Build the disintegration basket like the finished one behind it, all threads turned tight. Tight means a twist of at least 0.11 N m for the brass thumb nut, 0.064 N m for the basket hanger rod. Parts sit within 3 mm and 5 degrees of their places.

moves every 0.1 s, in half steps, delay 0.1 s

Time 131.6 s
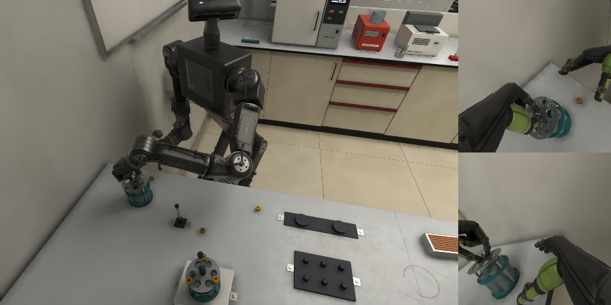C544 R420697429481537409402484514096t515488623i521606624m504606625r487607622l472604602e441700542 L420681396501600501595499468001t516465624i516442625m507455563r490457556l478458551e512657390

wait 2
L502498504
L502500507500500503500
L502502510499498504500
L502506507
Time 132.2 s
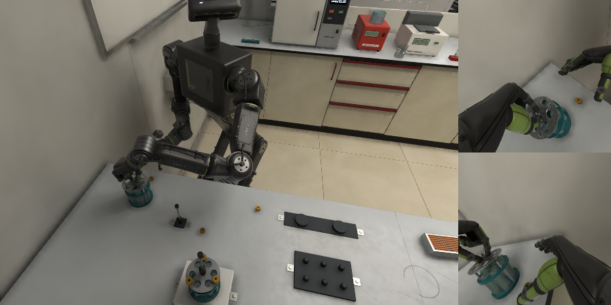C544 R420697429481537409402484514096t515488623i521606624m504606625r487607622l472604602e441700542 L420682397500600501595501469001t516465624i516442625m507455563r490457556l478458551e513658390

L500508506499498502500
L502508504499498502500
L502508504
L500508503
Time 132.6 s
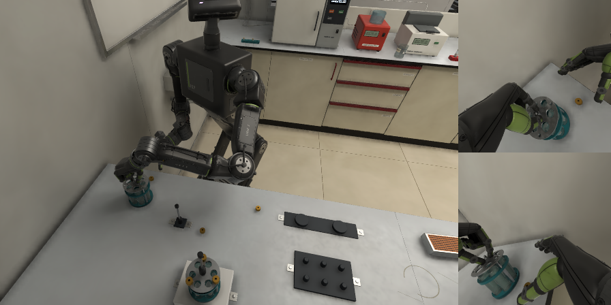C544 R420697429481537409402484514096t515488623i521606624m504606625r487607622l472604602e441700542 L421684397498600500595502470001t516465624i516442625m507455563r490457556l478458551e515659391

L500508503
L500506503
L500506503
hold
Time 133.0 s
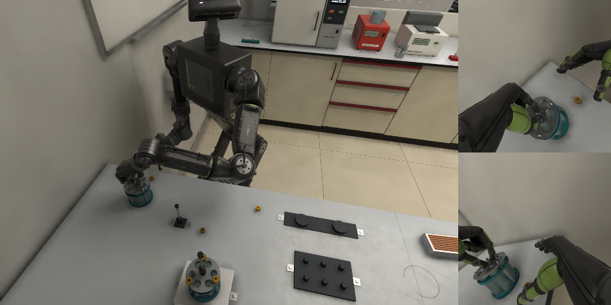C544 R420697429481537409402484514096t515488623i521606624m504606625r487607622l472604602e441700542 L421686397498600500595502470001t516465624i516442625m507455563r490457556l478458551e515660391

L500500503
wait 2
Lt501490497i501510497
Lt500498500i500502500
Lt500502500i500498500
Lt500504500i500496500
Lt500508499i500492499m500500502r500501501l500501501
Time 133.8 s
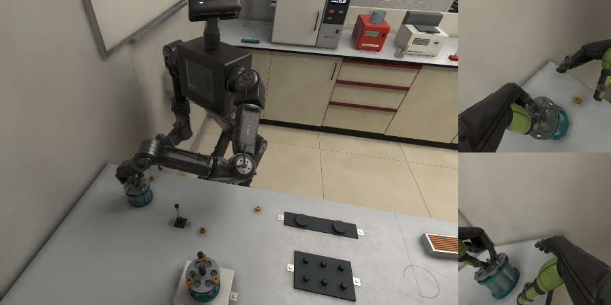C544 R420697429481537409402484514096t515488623i521606624m504606625r487607622l472604602e441700542 L421687397498600500595502470004t515467624i516440626m507455563r490457556l478458551e515660391

Lt500511500i499490500r500501502l500500503
Lt500511500i499493500m500501507r500502506l500501504
Lt500504500i499495500m500500506r500501504
Lm500500506r500501507l501502504
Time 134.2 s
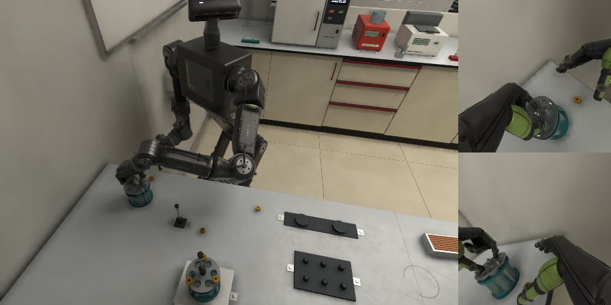C544 R420697429481537409402484514096t515488623i521606624m504606625r487607622l472604602e441700542 L421687397498600500595502470019t515478624i515431625m507456569r490459561l478459555e515660391

Lr500501505
L499494502t500499500l501501503
L500482503i500501500m499500502
L500468503r500500501l501500502
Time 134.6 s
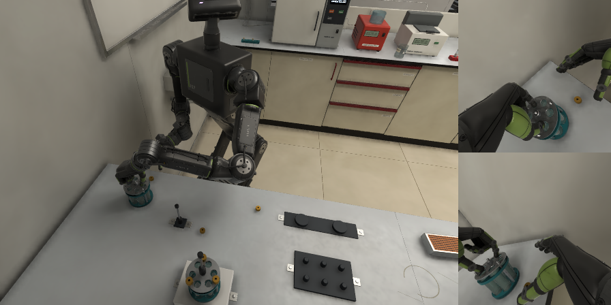C544 R420697429481537409402484514096t515488623i521606624m504606625r487607622l472604602e441700542 L421686397498600500595502470019t516476624i515429625m507456572r490460565l478461558e515660391

L500460503
L500458503i500501500m500500501
L500456503m500500501
L500460503
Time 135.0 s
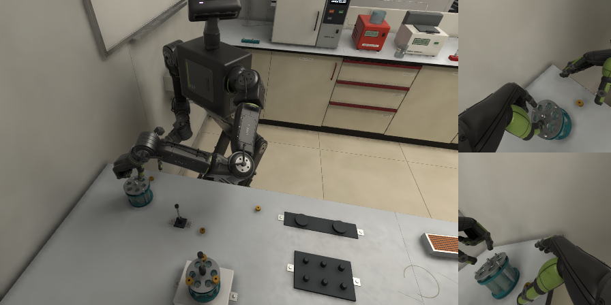C544 R420697429481537409402484514096t515488623i521606624m504606625r487607622l472604602e441700542 L421677397498600500595502470018t516476624i515430625m506456573r490460566l479461560e513656389

Lm500501501
L499492502
Lm500500501
L502498501
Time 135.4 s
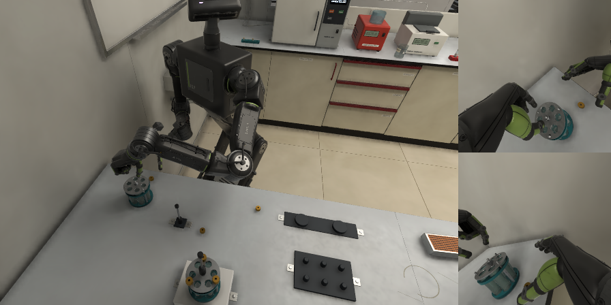C544 R420697429481537409402484514096t515488623i521606624m504606625r487607622l472604602e441700542 L420674397498600500595502470018t516476624i515430625m506457574r490460566l479461560e512655389

Li500499500
Lt499506502i500492502m500499508
Lt499518502i502480502m499493527
Lt500529500i505472500m498468546
Lt500529497i508474497m499444541
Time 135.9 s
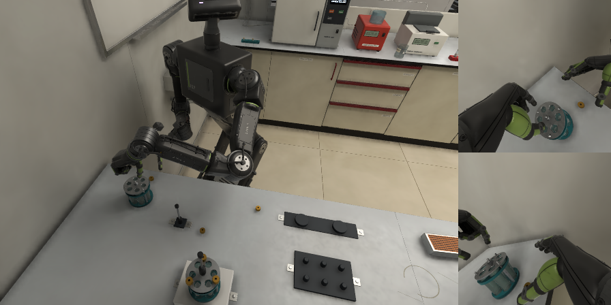C544 R420697429481537409402484514096t515488623i521606624m504606625r487607622l472604602e441700542 L421674397498600500595502470037t515487626i516416628m505454592r490460566l479461560e512655389

Lt500520497i506483497m501452524
Lt500510498i504492498m502469504
L500498503m502485499
Lm501491499
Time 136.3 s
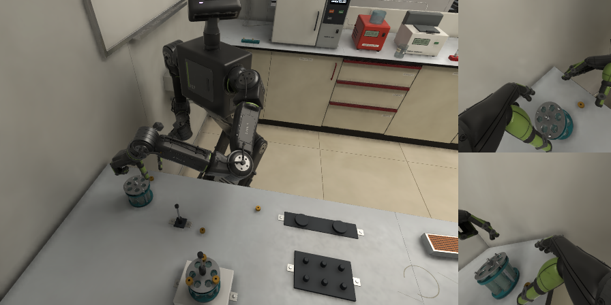C544 R420697429481537409402484514096t515488623i521606624m504606625r487607622l472604602e441700542 L421674397498600500595502470096t515512623i524394624m506400625r490460566l479461560e512655389

L501498508500504500500t500490501i500512501m500512500
L504500522500514500500t500489501m500513500
L507500538500524500500t500485501i500513500m500512500
L509500553500532500500t500487500i500511500m500512500
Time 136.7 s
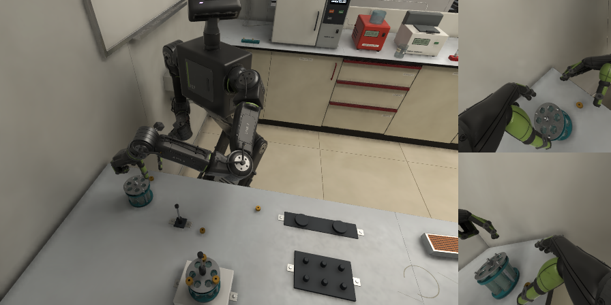C544 R420697429481537409402484514096t515488623i521606624m504606625r487607622l472604602e441700542 L421675400498600500593502463081t515503624i524405625m506407625r490460566l479461560e512655389

L512502566501538498500t500487500i500512500m500512500
L514506576500546497500t500487500i500513500m500512500
L512518574500546497500t500488500i500512500m500512500
L510540559500536497500t500490500i500512500m500512500
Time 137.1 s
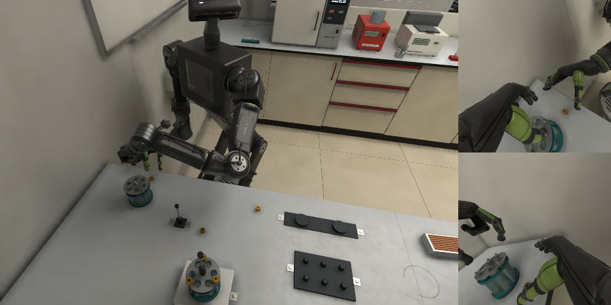C544 R420697429481537409402484514096t515488623i521606624m504606625r487607622l472604602e441700542 L424676414499600500577501437052t515487624i524420625m506420625r490460566l479461560e508657391

L507554538501524498500t500491500i500505500m500505500
L506556518500512500500t500498500i500505500m500504500
L502552507t500497500
L502550501t500499500i500501500m500501500
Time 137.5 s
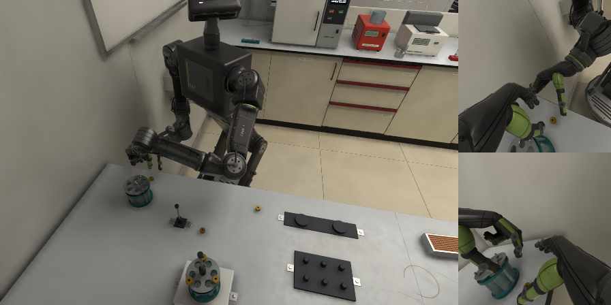C544 R420697429481537409402484514096t515488623i521606624m504606625r487607622l472604602e441700542 L425688421500600500567500426034t515478624i524429625m506429625r490460566l479461560e509663394

L502546501t500493499i500503499m500503499r500500499l500500499
L502536501t500498500i500501500m500501500r501500500l500500499
L500524503t501493498i500504499m500504499r500500499
L500510503t500501501i500499501m500499501r500500501l500500501
